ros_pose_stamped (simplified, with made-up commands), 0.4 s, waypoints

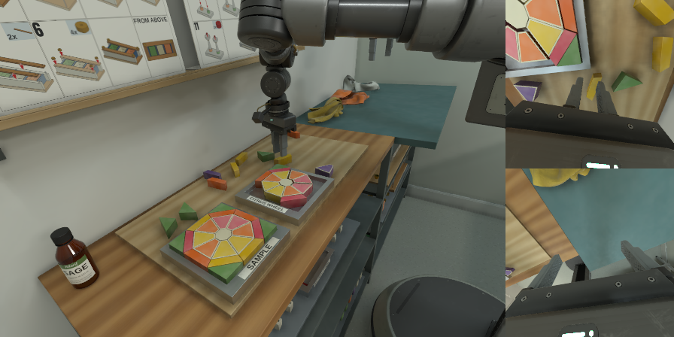R 545 -252 274, 0 0 -100, 0 -100 0, 110. L 540 311 71, 0 -1 -100, 99 -12 0, 25. Base. Camera -9 827 420, 71 -52 -47, -63 -77 -10
right_pose: {position: {x: 0.5454, y: -0.2521, z: 0.2743}, orientation: {x: 1.000, y: 0.000, z: 0.000, w: 0.000}}
right_gripper: {position: 0.1100}
left_pose: {position: {x: 0.5400, y: 0.3111, z: 0.0708}, orientation: {x: 0.747, y: 0.665, z: -0.002, w: 0.003}}
left_gripper: {position: 0.0255}
base: {forward: 0.0000, left: 0.0000, turn_left: 0.000}

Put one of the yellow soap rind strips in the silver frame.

right_pose: {position: {x: 0.5456, y: -0.2525, z: 0.2740}, orientation: {x: 1.000, y: 0.000, z: 0.000, w: 0.000}}
left_pose: {position: {x: 0.5503, y: 0.2862, z: 0.0626}, orientation: {x: 0.770, y: 0.638, z: -0.002, w: 0.000}}
base: {forward: 0.0001, left: 0.0000, turn_left: -0.001}
